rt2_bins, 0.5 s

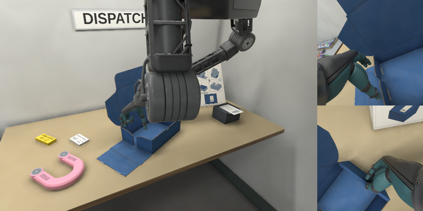R 271 -135 81, 2 79 -62, 13 -61 -78, 9, tips 15 34 125, 24 58 125, 6 59 125, -10 41 66. L 267 130 130, -9 -5 -99, -97 -24 10, 86, tips 15 3 125, 24 -98 126, 6 -99 126, -10 -40 66. Base. Camera -262 647 577, 55 -72 -43, -79 -61 0

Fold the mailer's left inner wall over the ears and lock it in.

0 128 128 128 128 128 128 255 128 128 128 128 128 128 128 128 128 128 128 128 127 159 131 118 157 186 54 128 123 128 127 133 128 128 135 128 128 128 128 128 128 128
